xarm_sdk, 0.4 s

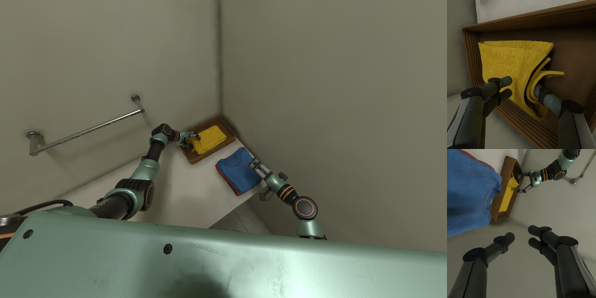R 416 -97 234, 75 61 -24, -11 48 87, 21, tips 0 -20 146, 12 19 147, -12 19 147. L 634 223 60, 41 -46 -79, -52 59 -61, 31, tips 0 25 146, 12 -23 147, -12 -23 146. Base. Head 5 57. Camera 122 7 790, 54 5 -84, 9 -100 0
right.set_servo_cartesian([416.5, -97.3, 234.4, 105.3, 25.2, 135.8])
right.set_gripper_position(145)
right.move_thumb(0.0, -19.7, 145.6)
right.move_index(11.5, 18.8, 146.9)
right.move_middle(-11.5, 18.9, 146.7)
left.set_servo_cartesian([633.8, 223.4, 59.7, -142.1, -0.1, -138.5])
left.set_gripper_position(209)
left.move_thumb(0.0, 24.9, 145.5)
left.move_index(11.5, -23.2, 146.5)
left.move_middle(-11.5, -23.2, 146.2)
base.move(0.0, 0.0, 0.0)
head.move(5.0, 57.0)

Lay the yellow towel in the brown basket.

right.set_servo_cartesian([416.6, -97.4, 234.4, 105.2, 25.2, 135.8])
right.set_gripper_position(146)
right.move_index(11.5, 19.1, 147.1)
right.move_middle(-11.5, 19.2, 146.8)
left.set_servo_cartesian([636.1, 220.8, 62.2, -142.1, -0.1, -138.5])
left.set_gripper_position(190)
left.move_thumb(0.0, 23.8, 145.7)
left.move_index(11.5, -22.1, 146.7)
left.move_middle(-11.5, -22.0, 146.3)
